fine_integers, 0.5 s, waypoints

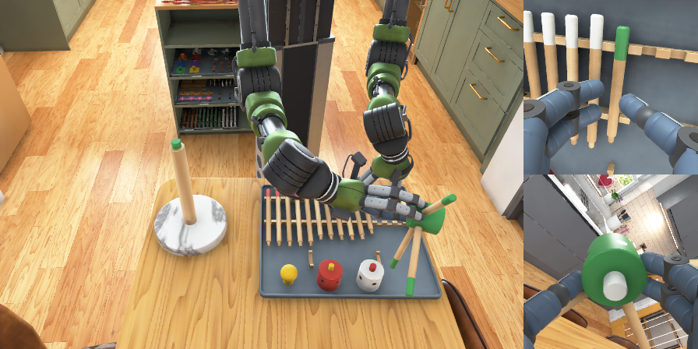R 718 -108 1213, 60 80 -7, 41 -23 88, 42, tips 0 -28 144, 12 32 147, -12 30 146. L 510 -29 1013, -8 -22 -97, 32 92 -23, 13, tips 0 16 146, 12 -14 147, -12 -15 146. Base. Camera 1083 -509 1762, -68 23 -69, 31 95 0
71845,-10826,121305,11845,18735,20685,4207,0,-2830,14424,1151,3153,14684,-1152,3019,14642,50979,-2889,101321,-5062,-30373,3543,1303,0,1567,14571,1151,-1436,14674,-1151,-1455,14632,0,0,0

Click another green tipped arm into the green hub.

71867,-10819,121310,11644,18723,20623,2707,0,111,13237,1151,592,13958,-1152,566,13925,50904,-2917,100316,-4907,-30486,3513,1305,0,1565,14575,1152,-1454,14698,-1152,-1484,14642,5,13,1
